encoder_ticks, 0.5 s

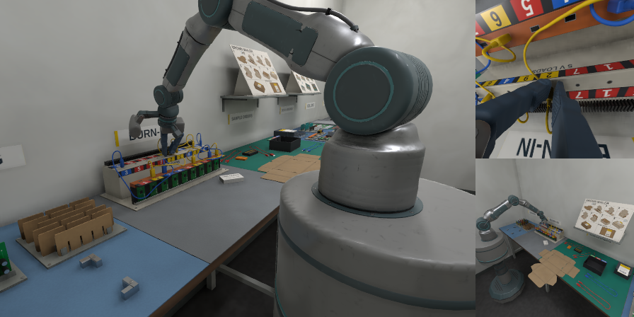R joints 13 56 75 -14 26 29, 774 -202 927, 37 -20 -91, 51 86 2, 8. Torso joints 244. Base. Camera -19 468 1177, 54 -80 -27, -83 -56 0
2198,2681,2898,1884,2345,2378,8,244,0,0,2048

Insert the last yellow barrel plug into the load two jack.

2212,2764,2710,2013,2597,2254,0,243,0,0,2048
